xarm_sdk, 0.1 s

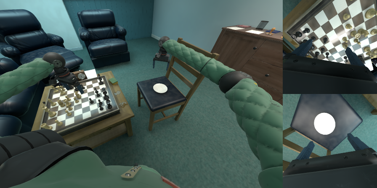R 917 106 703, 0 0 -100, 0 100 0, 110. L 440 608 705, 0 0 -100, 0 100 0, 110. Camera 136 31 1148, 66 22 -72, 31 -95 0
right.set_servo_cartesian([917.4, 105.6, 703.3, -179.9, -0.1, 179.9])
right.set_gripper_position(850)
left.set_servo_cartesian([440.2, 608.3, 705.1, -180.0, -0.1, -179.9])
left.set_gripper_position(850)

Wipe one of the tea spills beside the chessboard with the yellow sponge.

pass
